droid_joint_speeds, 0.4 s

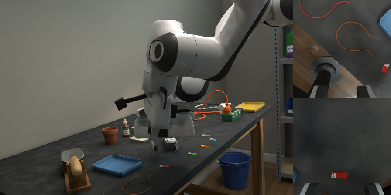R joints 29 22 3 113 5 44 95, 578 -24 57, -2 8 -100, -92 -39 -1, 55. L joints 23 -7 5 136 -15 46 -103, 515 147 164, 19 12 -97, 63 -78 2, 35. Camera 151 729 361, 53 -83 -15, -85 -52 -9

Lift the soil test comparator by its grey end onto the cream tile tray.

[0.07, -0.24, -0.25, 0.13, -0.70, 0.14, -0.03, 0.17, 0.03, 0.16, 0.00, 0.03, -0.08, -0.31, -0.46, 0.56]
